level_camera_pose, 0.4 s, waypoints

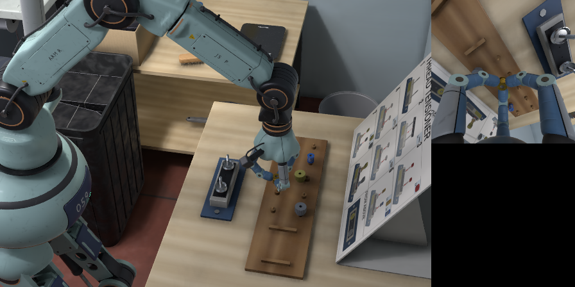R 84 1101 1092, 0 100 -1, -24 1 97, 12, tips 0 -15 132, 12 6 132, -12 7 132. Base. Camera 1182, -3 67 74, 100 4 0
R521775523500600499476501597012t500500500i500500500m500500500 B500500500

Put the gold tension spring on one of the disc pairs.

R501773540500600499476501597000t500502499i498499499m502498498
